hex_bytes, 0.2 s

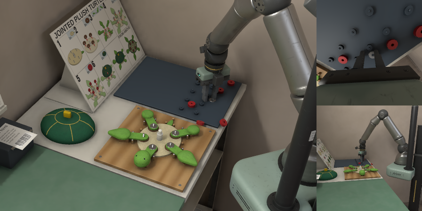R 251 1094 1497, 0 100 0, 90 0 44, 27. Base. Camera 1104, 4 61 79, 100 -6 0

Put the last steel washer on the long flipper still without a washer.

7EF81C726800800800A8C800800800
